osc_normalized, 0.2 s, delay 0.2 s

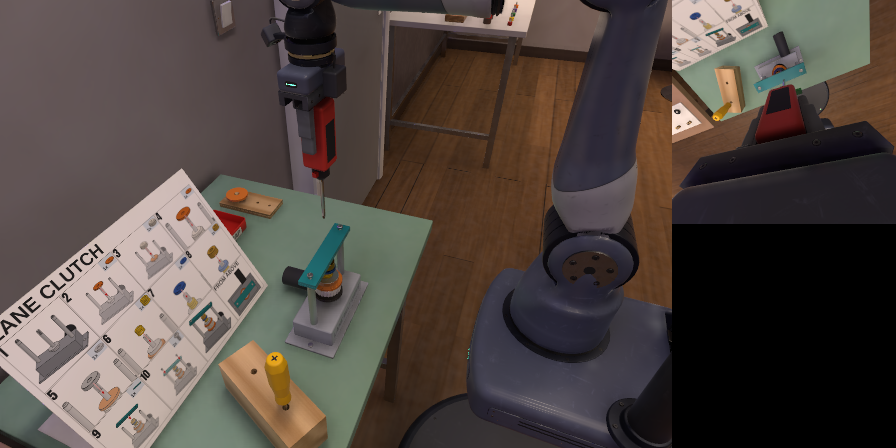R 465 22 1184, -1 -1 -100, -8 -100 1, 42. Base. Camera 181 584 1533, 32 -70 -64, -92 -40 -3

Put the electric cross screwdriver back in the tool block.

[0.031, 0.261, -0.092, -0.001, -0.009, -0.086, 0.42, 0.000, 0.000, 0.000]
